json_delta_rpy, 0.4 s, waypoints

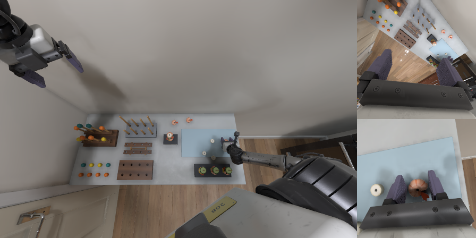R 204 -411 31, 58 -33 -74, -50 -87 0, 47. L 593 134 637, 0 0 -100, 0 -100 0, 94. Base. Head -30 69. Camera 208 -28 925, 31 -18 -93, -50 -86 0

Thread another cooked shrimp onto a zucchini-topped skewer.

{"right": {"position": {"x": 0.0, "y": 0.0, "z": 1.0}, "grip": 0.41}, "base": {"forward": -0.2, "left": 0.1, "turn_left": 0.0}}
